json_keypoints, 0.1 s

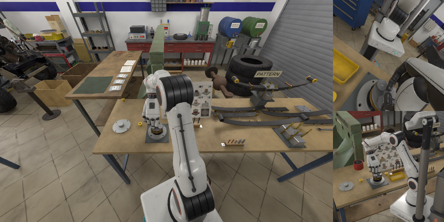R 519 -35 97, 1 0 -100, -91 41 -1, 0, tips 25 53 155, 27 79 157, 9 61 95, -14 58 85, -30 58 77. Base. Camera 17 121 720, 66 -31 -69, -42 -91 0
{"arm": {"points": [517.9, -35.0, 217.2, 527.7, -39.4, 97.3, 509.4, -31.2, 97.1], "thumb": [24.7, 52.6, 154.6], "index": [26.7, 79.0, 156.6], "middle": [9.0, 61.0, 95.3], "ring": [-13.6, 57.9, 85.1], "little": [-29.9, 57.9, 76.7]}, "base": [0.0, 0.0, 0.000]}

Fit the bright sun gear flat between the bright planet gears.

{"arm": {"points": [517.7, -35.2, 217.4, 527.5, -39.6, 97.4, 509.3, -31.4, 97.3], "thumb": [25.6, 59.3, 151.6], "index": [27.4, 74.0, 154.3], "middle": [9.1, 61.0, 91.3], "ring": [-14.6, 58.9, 81.1], "little": [-29.9, 58.9, 73.7]}}
